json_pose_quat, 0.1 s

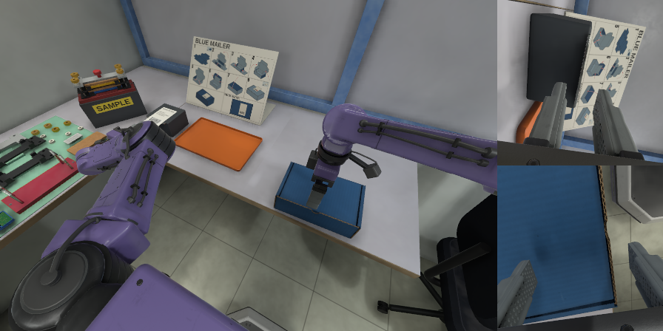R 490 21 116, -5 0 -100, -100 -4 5, 94. L 490 687 77, 100 0 -7, 7 0 100, 30. Base. Camera 120 37 575, 59 31 -75, 46 -89 0
{"right": {"position": [0.490, 0.021, 0.116], "rotation": [0.019, 0.720, -0.694, -0.019], "gripper": 0.094}, "left": {"position": [0.490, 0.687, 0.077], "rotation": [0.483, 0.518, 0.517, 0.481], "gripper": 0.030}, "base": [0.000, 0.000, 0.000]}

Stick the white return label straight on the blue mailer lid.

{"right": {"position": [0.490, 0.020, 0.116]}, "left": {"position": [0.491, 0.687, 0.077], "rotation": [0.482, 0.516, 0.519, 0.482]}}
